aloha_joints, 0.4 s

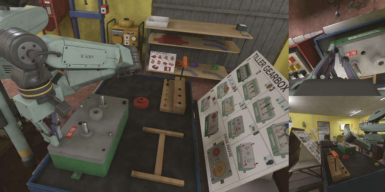R joints 3 111 55 114 54 110 -101, 356 -315 105, 0 0 -100, 51 86 0, 9. Torso joints 601. Base. Camera 558 -651 480, 9 81 -58, 100 -7 6
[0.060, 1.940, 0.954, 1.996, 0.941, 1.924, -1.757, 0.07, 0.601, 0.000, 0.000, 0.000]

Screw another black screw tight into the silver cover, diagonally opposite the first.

[0.076, 1.923, 0.946, 1.997, 0.955, 1.941, -0.785, 0.00, 0.600, 0.000, 0.000, 0.000]
